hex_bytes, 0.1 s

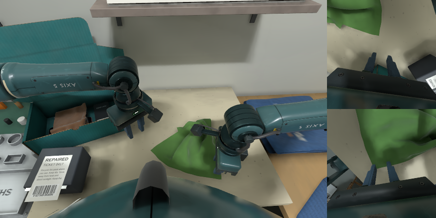R 163 466 195, 1 100 0, 21 0 98, 30. L -87 411 279, -1 100 0, -76 -1 -65, 30. Base. Head -3 48. Camera 500, 0 74 67, 100 0 0

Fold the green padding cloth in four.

7E97FC81D8008017DCBAF84A7C18398117FE7E1B94800800800800800
